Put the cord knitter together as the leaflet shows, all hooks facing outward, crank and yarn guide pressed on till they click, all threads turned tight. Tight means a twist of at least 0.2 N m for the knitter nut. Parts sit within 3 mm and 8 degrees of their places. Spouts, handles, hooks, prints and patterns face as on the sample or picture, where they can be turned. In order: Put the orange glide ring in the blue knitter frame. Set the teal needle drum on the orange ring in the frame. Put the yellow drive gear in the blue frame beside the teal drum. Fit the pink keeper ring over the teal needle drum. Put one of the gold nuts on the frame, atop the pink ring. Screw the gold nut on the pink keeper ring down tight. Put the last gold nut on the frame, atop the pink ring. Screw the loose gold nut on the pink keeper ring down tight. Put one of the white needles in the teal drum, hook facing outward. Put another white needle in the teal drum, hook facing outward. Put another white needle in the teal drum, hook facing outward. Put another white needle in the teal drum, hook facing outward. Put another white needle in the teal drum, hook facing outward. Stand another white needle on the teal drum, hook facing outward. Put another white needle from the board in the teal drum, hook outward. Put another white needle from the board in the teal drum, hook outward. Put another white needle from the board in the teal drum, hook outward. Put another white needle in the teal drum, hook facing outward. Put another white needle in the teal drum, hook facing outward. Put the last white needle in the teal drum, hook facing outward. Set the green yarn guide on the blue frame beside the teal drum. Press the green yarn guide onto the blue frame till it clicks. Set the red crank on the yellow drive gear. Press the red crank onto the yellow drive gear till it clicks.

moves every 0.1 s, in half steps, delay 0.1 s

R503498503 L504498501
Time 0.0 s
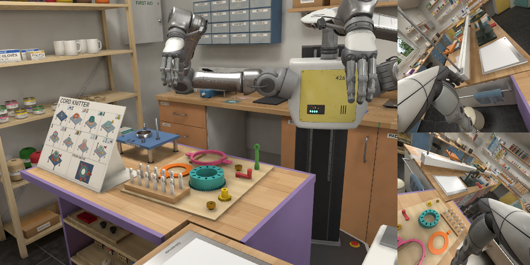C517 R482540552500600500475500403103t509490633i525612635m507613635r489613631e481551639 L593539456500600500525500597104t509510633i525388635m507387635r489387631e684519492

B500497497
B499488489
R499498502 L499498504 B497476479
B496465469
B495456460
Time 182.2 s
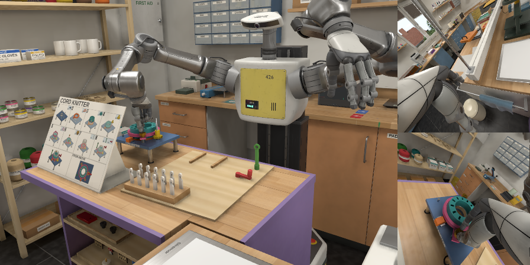C517 R440592580500600500510500599000t517538634i517563636m507547580r489544571e441515634 L582538442500600500485500599104t509510633i525388635m506387635r489387631e650525508

R500498503500448500500e508484494
R500498503500418500500
R500498503500396500500
R500498503500386500500e505468530
R500496503500384500500
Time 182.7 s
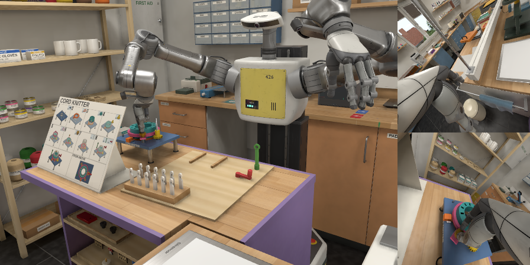C517 R440592581500600500455500589000t517538634i517563636m507547580r489544571e443511636 L582539442500600500485500599104t509510633i525388635m506387635r489387631e650525508

R500498503500384500500
R500500503500384500500
R500498503497384500500e490496597
R500498503499384499500
R502498504499384499500
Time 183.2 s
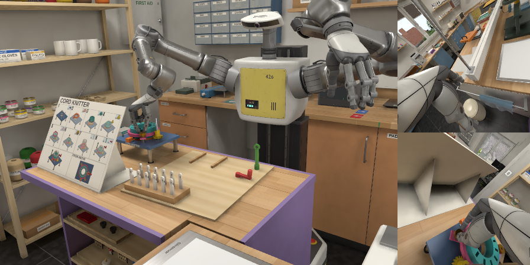C517 R439592580500600501400500502000t517538634i517563636m507547580r489544571e441506656 L582539442500600500485500599104t509510633i525388635m507387635r489387631e650525508

R500500503499386499500
R499500504497396500500e498532599
R499498504497404497500
R499498501497420497500
R497502500494444497500
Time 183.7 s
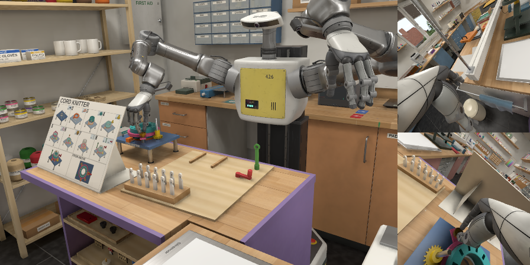C517 R440592581499600502446502416000t517538634i517563636m507547580r489544571e440513683 L582538442500600500485500599104t509510633i525388635m507387635r489387631e650525508

R497506500497474497500
R499508501497500497500
R500510503500530497500
R502508504501562499500i499501500
R502508504501584499500e500468435
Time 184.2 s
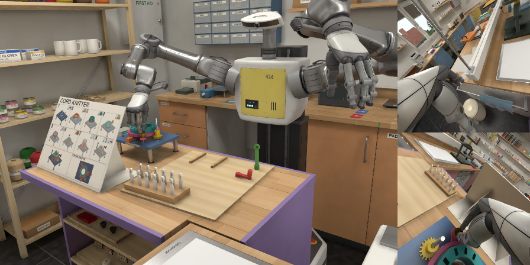C517 R439593580499600500461500408000t517538634i518562636m507547580r489544571e439516686 L582538442500600500485500599104t509510633i525388635m507387635r489387631e650525508

R500508503501602499500e501462408
R499508501501614499500e501466381
R499508501501618501500e505474368
R500508503503620503500e509486364
R500508503501620501500t500501500e513494373
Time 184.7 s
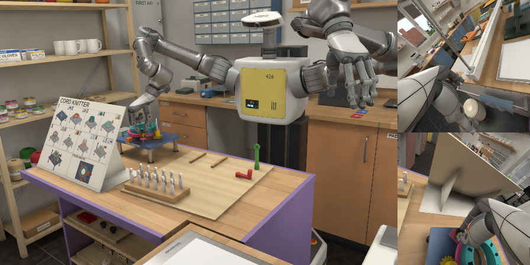C517 R440593580501600499403501475000t516538634i517561635m507547580r489544571e440507664 L582539442500600500485500599104t509510633i525388635m506387635r489387631e650525508

R500508503503620500500i499503500
R502506504503620500500
R502506504503620500500i499503501
R500506503501620501500e502534436
R500506503500616500500
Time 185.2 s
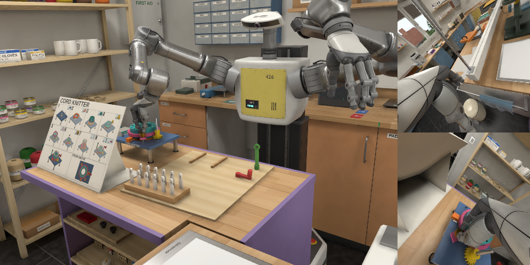C517 R440593581500600500433501574000t517539634i517562635m507547580r489544571e443509639 L582539442500600500485500599104t509510633i525388635m507387635r489387631e650525508

R502506504501604499500
R502506504501584499500
R500498503500550500500
R500492503500520500500t500499501
hold
